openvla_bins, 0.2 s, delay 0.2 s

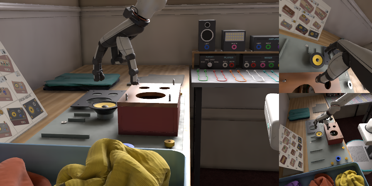R -77 -52 1100, 2 97 22, -83 -11 54, 121, tips 22 -4 177, 34 138 178, 8 138 178, -14 57 94, -30 55 84. Base. Camera 347, -2 -97 -23

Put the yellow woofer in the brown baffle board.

119 143 134 129 137 130 223 128 128 128 128 128 128 128 128 128 128 128 128 128 128 128 128 128 128
